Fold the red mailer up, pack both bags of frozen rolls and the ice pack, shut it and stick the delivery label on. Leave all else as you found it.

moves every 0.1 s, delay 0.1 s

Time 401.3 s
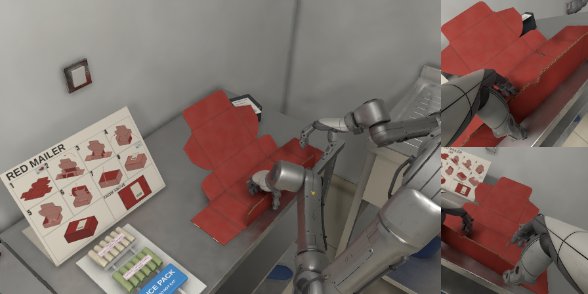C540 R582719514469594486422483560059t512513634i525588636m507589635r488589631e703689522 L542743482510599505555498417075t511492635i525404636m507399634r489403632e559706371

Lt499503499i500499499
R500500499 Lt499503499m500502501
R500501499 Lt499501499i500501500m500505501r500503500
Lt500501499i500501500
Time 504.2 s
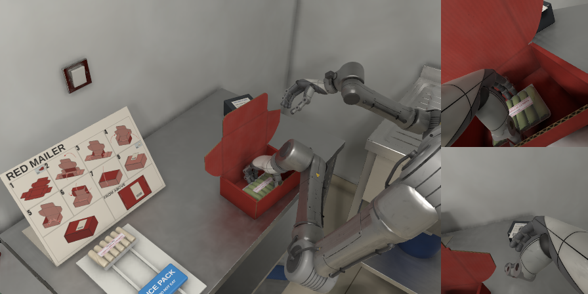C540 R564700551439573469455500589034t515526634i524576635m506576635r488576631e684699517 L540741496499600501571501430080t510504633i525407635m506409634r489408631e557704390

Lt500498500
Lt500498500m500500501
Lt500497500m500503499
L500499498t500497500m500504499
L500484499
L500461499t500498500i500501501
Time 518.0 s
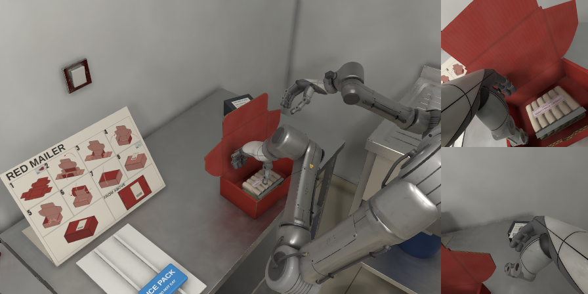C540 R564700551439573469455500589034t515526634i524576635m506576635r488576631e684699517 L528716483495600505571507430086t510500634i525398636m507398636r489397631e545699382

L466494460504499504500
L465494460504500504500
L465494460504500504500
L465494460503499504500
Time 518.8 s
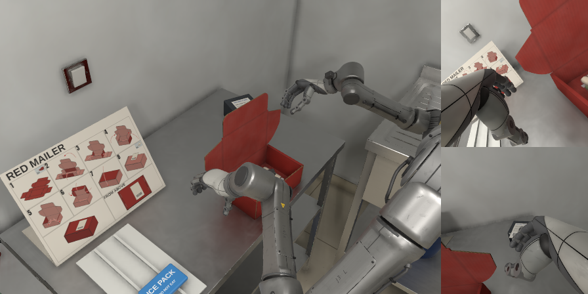C540 R564700551439573469455500589034t515526634i524576635m506576635r488576631e684699517 L499711451487598513571519432086t510500634i525398636m507398636r489397631e539688342

L472498456497499496500
L472498456496499497500
L472499456496499497500t500495500i500502500m500501499
L472499456496499497500t500499500i500501500m500501500
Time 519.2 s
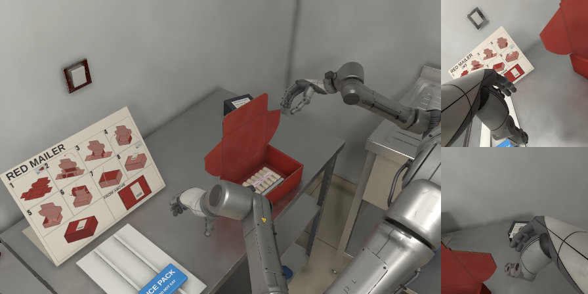C540 R564700551439573469455500589034t515526634i524576635m506576635r488576631e684699517 L487711432492599509572512432086t510500634i525398636m507398636r489398631e536676326

L472498456496499496500
L472498456496499496500r500501500
L472498456496499497500
L474498460497499497500
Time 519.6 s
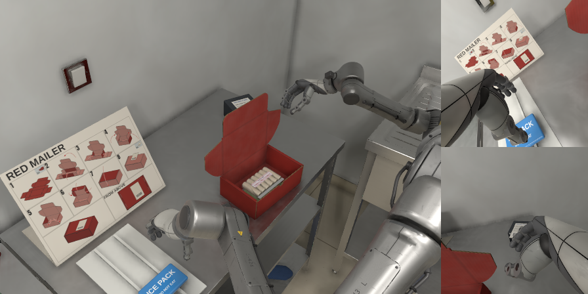C540 R564700551439573469455500589034t515526634i524576635m506576635r488576631e684699517 L473711410498600503574503433083t511498634i525399636m507399635r489398631e535662314

L485498475
L496498491
hold
hold
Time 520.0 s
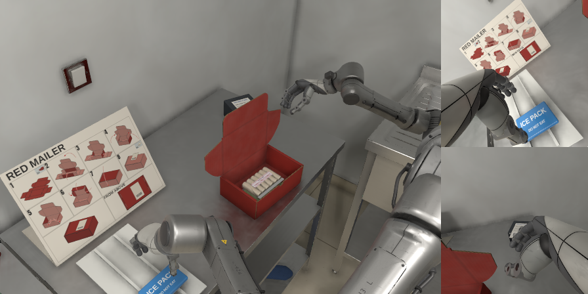C540 R564700551439573469455500589034t515526634i524576635m506576635r488576631e684699517 L467711401500600501574500433083t511498634i525399636m507399635r489399631e534654309

hold
hold
hold
L502499501
hold
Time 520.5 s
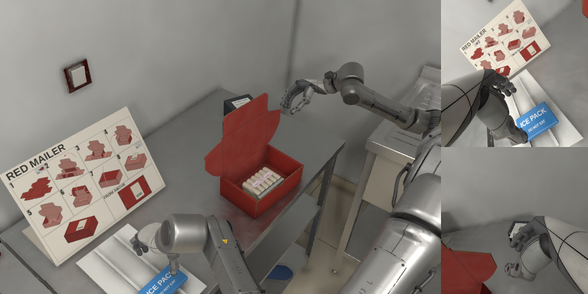C540 R564700551439573469455500589034t515526634i524576635m506576635r488576631e684699517 L467711401500600501574500433083t511498634i525399636m507399635r489399631e534654309

hold
hold
L502516500499499500500
L502533500
L501540500500498500500
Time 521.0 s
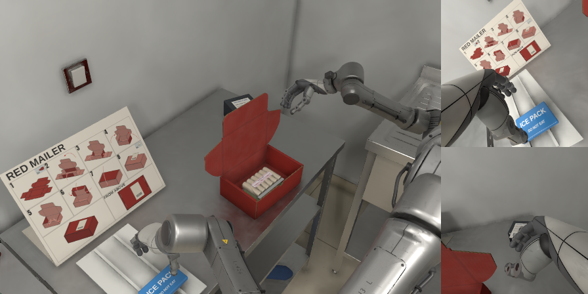C540 R564700551439573469455500589034t515526634i524576635m506576635r488576631e684699517 L467713401500600500575500433083t511498634i525399636m507399635r489399631e535656310

L500539500500498500500
L502540500
L502537500499499500500
L502528500
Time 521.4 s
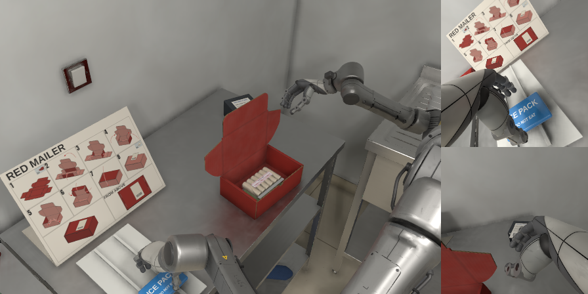C540 R564700551439573469455500589034t515526634i524576635m506576635r488576631e684699517 L467731401501600500576499435083t511498634i525399636m507399635r489399631e538667315

L501517500
L501507500
L502501500
hold
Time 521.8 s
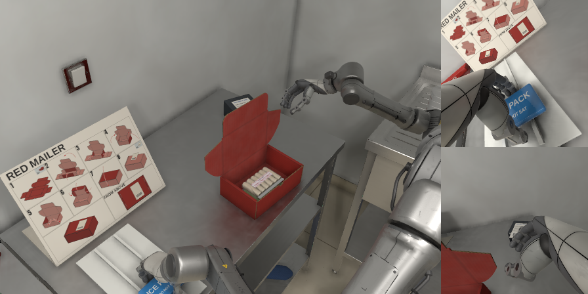C540 R564700551439573469455500589034t515526634i524576635m506576635r488576631e684699517 L467740401501600499576498435083t511498634i525399636m507399635r489399631e540672318

Lt500499500i500501500m500502500r500502500
Lt501496500i500505500m500505500r500505500
Lr500505500
Lt501496500i500505500m500505500r500505500
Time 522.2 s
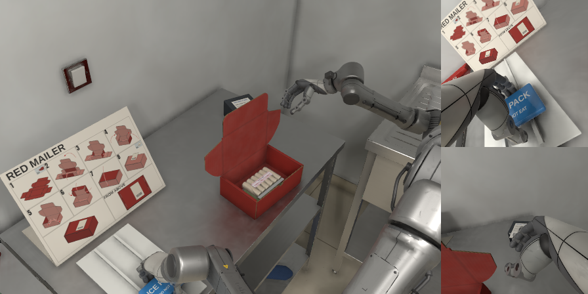C540 R564700551439573469455500589034t515526634i524576635m506576635r488576631e684699517 L467740401501600499576499435080t511497634i525401635m507401635r489401631e540672317

Lt501496500i500505500m500505500r500505500
Lt501496500i500505500m500505500r500505500
Lt501496500i500505500m500505500r500505500
Lt500501500i500505500m500505500r500505500
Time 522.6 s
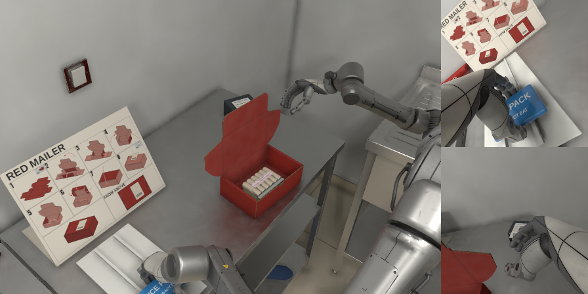C540 R564700551439573469455500589034t515526634i524576635m506576635r488576631e684699517 L467740401501600499576499435069t512492634i525408635m507407636r489408631e540672317

Lt500495500i500502500m500501500r500501500
Lt501487500i500503500m500501499r500501500
Lt501479499i500506500m500502499r500501500
Lt501481499i499508500m500504499
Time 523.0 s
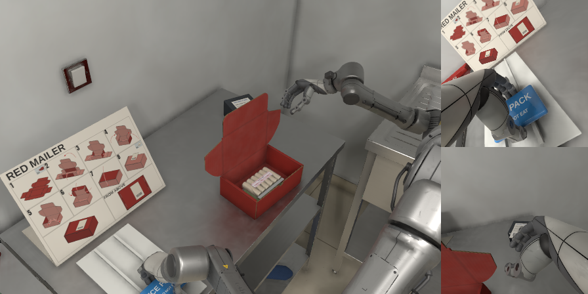C540 R564700551439573469455500589034t515526634i524576635m506576635r488576631e684699517 L467740401501600499576498435067t512492634i525409636m507409636r489409631e540672317

Lt501481498i499510499m500506499
Lt501482498i499511499
Lt501482498
Lt501482498
Lt501482499
Lt501482499
Lt501482499
L501498500t501482499
L500498500t501482499
Lt501481499
Lt501481499
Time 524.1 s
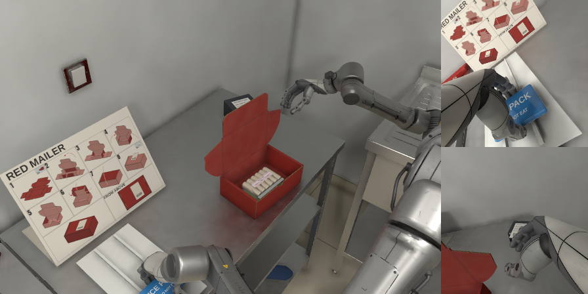C540 R564700551439573469455500589034t515526634i524576635m506576635r488576631e684699517 L467740401501600499576499435065t512491634i525410635m507409635r489409631e540672318

Lt500482498
Lt500482498
L501486500t500482498e495491496
L501465500t500482499e491479490
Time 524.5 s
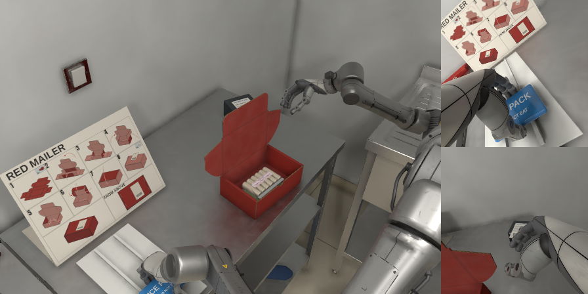C540 R564700551439573469455500589034t515526634i524576635m506576635r488576631e684699517 L467740401501600499576498435065t512491634i525410635m507409635r489409631e540672318

L504452505501500501500t500482499
L510452514t500482499
L517463526501501501500t500481499i500510500
L523477537502502502500t500481499
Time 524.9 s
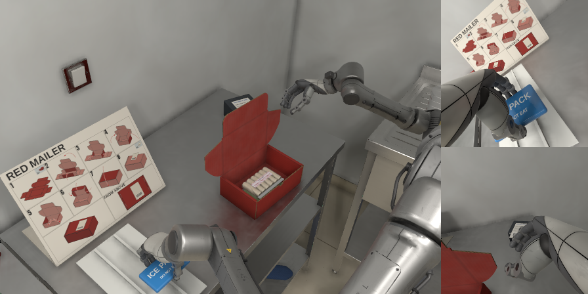C540 R564700551439573469455500589034t515526634i524576635m506576635r488576631e684699517 L468723404500600500576500436065t512491634i525410635m507409635r489409631e537664314

L526487544502502502500t500481498
L527491546502502502500t500482498i499510499
L528491546503502502500t500482498
L528491545503502502500t500482498
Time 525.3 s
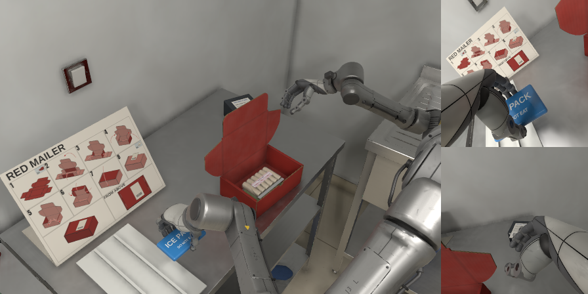C540 R563700551439573469455500589034t515526634i524576635m506576635r488576631e684699517 L480716424497600503575505433065t512491634i525410636m507409635r489409631e535671322

L528491546503502502500t500481499
L528491546502502503500t500481499
L529492545502501502500t500481499
L530494543502501501500t500481498e497517540
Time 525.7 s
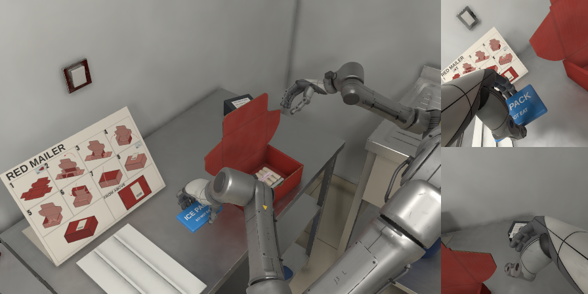C540 R564700551439573469455500589034t515526634i524576635m506576635r488576631e684699516 L491713444493600507573510432065t512491634i525410635m507409635r489409631e534681337

L533496541t500481498e498515540
L535497539499501499500t500481498
L537498538498501498500t500482499
L539499537498501498500t500482499
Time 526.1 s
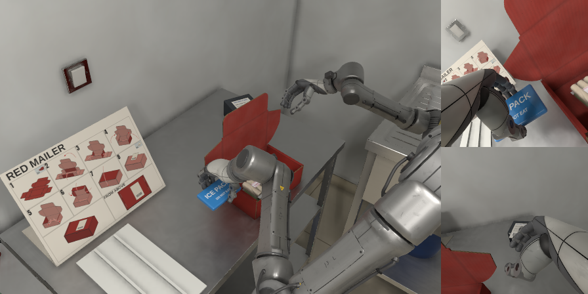C540 R564700551439573469455500589034t515526634i524576635m506576635r488576631e684699517 L505712462494600507572509431065t512491634i525410635m507409635r489409631e534688354

L539500537498501498500t500482499
L538500537498501498500t500481499
L538500536498501498500t500481499m499505500
L539500536498500498500t500481498e510504546
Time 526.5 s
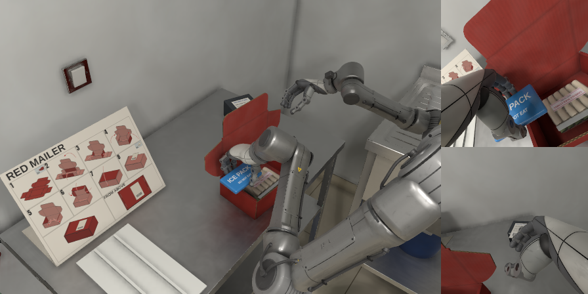C540 R564700551439573469455500589034t515526634i524576635m506576635r488576631e684699517 L522712478496600503571505430065t512491634i525410635m507409635r489409631e537694373

L539500536498500498500t500481498e511502545
L538499536498501498500t500481498e514501545
L529499528499501498500t500482498m500506499e512500535
L514499513t500482498
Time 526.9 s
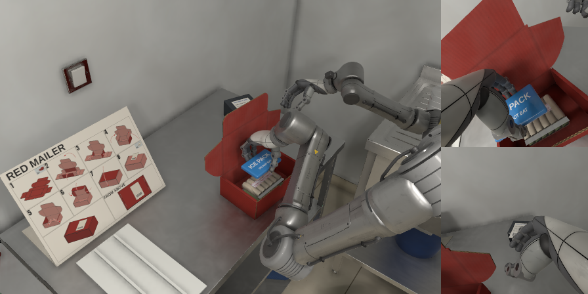C540 R564700551439573469455500589034t515526634i524576635m506576635r488576631e684699517 L538712494499600500571500430065t512490634i525409635m506409636r489409631e543695393

Lt500482498
Lt499482498
Lt499482498
Lt499482498
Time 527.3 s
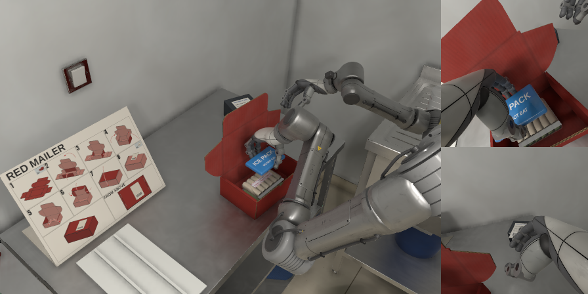C540 R564700551439573469455500589034t515526634i524576635m506576635r488576631e684699517 L540712496500600500571500430065t512491634i525410635m506409635r489409631e544695397

Lt499482499
L500499498t499482499
Lt499481499
Lt499481498
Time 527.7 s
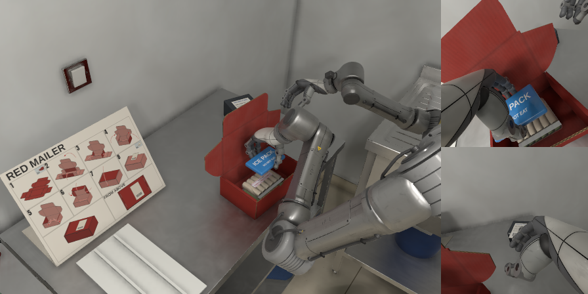C540 R564700551439573469455500589034t515526634i524576635m506576635r488576631e684699517 L540713496500600500571500430065t512491634i525410635m506409635r489409631e544695397

Lt499481498
Lt499481498
L500502499t499482498
L501515499t499482498
L501528498t499481498
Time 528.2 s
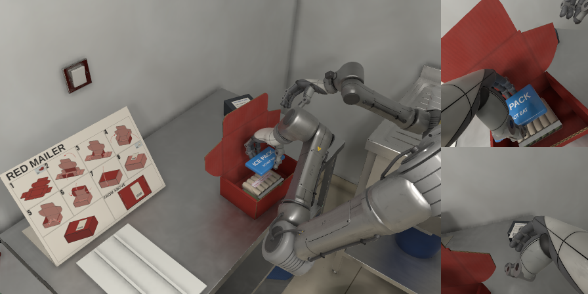C540 R564700551439573469455500589034t515526634i524576635m506576635r488576631e684699517 L540713496500600500571500430065t512491634i525410635m506409635r489409631e544696396

L500535497t499481499
L500533498t499482499
L500526498t499482499e503503494
L500516499t499486499i500507500m500504500
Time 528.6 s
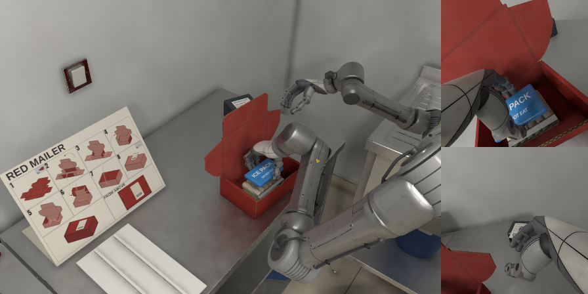C540 R564700551439573469455500589034t515526634i524576635m506576635r488576631e684699517 L540727496500600500571500430065t512491634i525410635m506409635r489409631e548699392

L500507499t500495500i500502500m500501500r500501500
L501502499t500501500i500499500m500499500r500499500
L501499498
Li500499500m500499500r500499500
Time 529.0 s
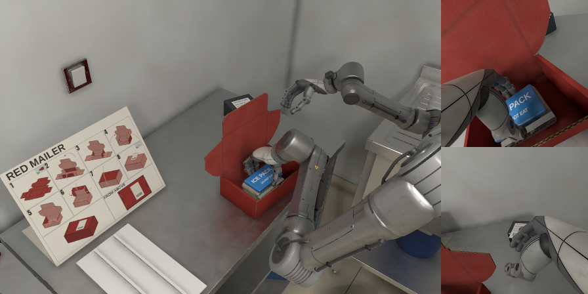C540 R564700551439573469455500589034t515526634i524576635m506576635r488576631e684699517 L540732496500600500571500430068t512492634i525409635m507408636r489408631e548699391

Lt500501500i500499500m500499500r500498500
Lt500503500i500497500m500497500r500497500
Lt499504500i500495500m500495500r500495500
Lt500502500
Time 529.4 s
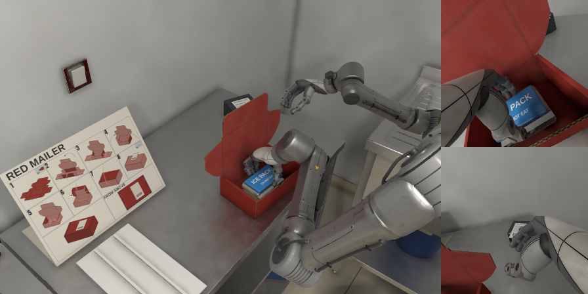C540 R564700551439573469455500589034t515526634i524576635m506576635r488576631e684699517 L540731496500600500571500430073t511494634i525406635m507406636r489405631e548699391

hold
hold
hold
L499478497
L497458494501500499500t500498500i500502500m500502500r500501500
